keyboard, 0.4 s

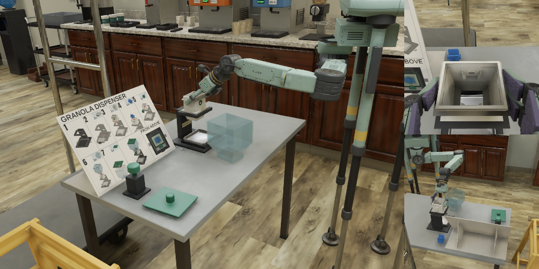R -50 489 1425, -60 69 41, 57 1 82, 85. Base. Camera 686, -2 42 91, 100 4 0

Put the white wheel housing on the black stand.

> z15
